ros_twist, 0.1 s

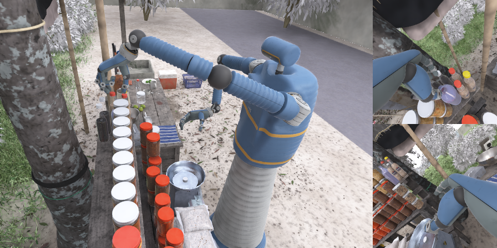R 475 -289 543, 32 90 -29, 94 -33 2, 125, tips 26 -1 198, 37 150 200, 7 150 200, -22 151 194. L 949 104 1043, -1 0 -100, -99 14 1, 57, tips 27 -33 197, 42 -116 199, 11 -117 199, -19 -65 107. Camera 682 1306 1624, -9 -83 -55, -100 6 7

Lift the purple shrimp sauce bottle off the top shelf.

right_twist: {linear: {x: -0.044, y: 0.002, z: -0.089}, angular: {x: 0.12, y: -0.02, z: -0.03}}
right_gripper: {position: 0.124}
right_thumb: {thumb_x: 0.000, thumb_y: 0.000, thumb_z: 0.000}
right_index: {index_x: 0.000, index_y: 0.000, index_z: 0.000}
right_middle: {middle_x: 0.000, middle_y: 0.000, middle_z: 0.000}
right_ring: {ring_x: 0.000, ring_y: 0.000, ring_z: 0.000}
left_twist: {linear: {x: -0.008, y: 0.001, z: 0.004}, angular: {x: 0.00, y: 0.00, z: 0.00}}
left_gripper: {position: 0.058}
left_thumb: {thumb_x: 0.000, thumb_y: 0.000, thumb_z: 0.000}
left_index: {index_x: 0.000, index_y: 0.000, index_z: 0.000}
left_middle: {middle_x: 0.000, middle_y: 0.000, middle_z: 0.000}
left_ring: {ring_x: 0.000, ring_y: 0.000, ring_z: 0.000}
